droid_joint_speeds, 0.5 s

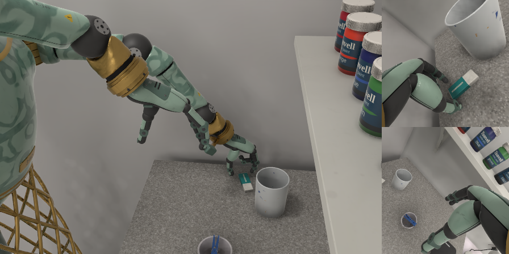R joints 152 6 44 106 -70 -45 81, 419 -32 319, 0 0 -100, 100 0 0, 81, tips 13 -10 103, 18 89 104, 3 90 105. L joints 90 10 8 54 -107 -7 107, 543 230 28, 1 -5 -100, -97 -25 0, 28, tips 13 -10 105, 13 -65 105, 5 -37 62. Torso joints 741. Camera 517 -499 669, -12 81 -57, 99 11 -4

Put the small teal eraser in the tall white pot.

[0.00, 0.00, 0.00, 0.00, 0.00, 0.00, 0.00, 0.00, 0.000, 0.000, 0.000, 0.000, 0.000, 0.000, 0.000, 0.000, 0.000, -0.18, 0.02, 0.09, -0.25, 0.63, -0.03, -0.68, 0.81, 0.000, -0.012, 0.000, 0.000, 0.013, 0.000, 0.000, 0.000, 0.000, 0.000]
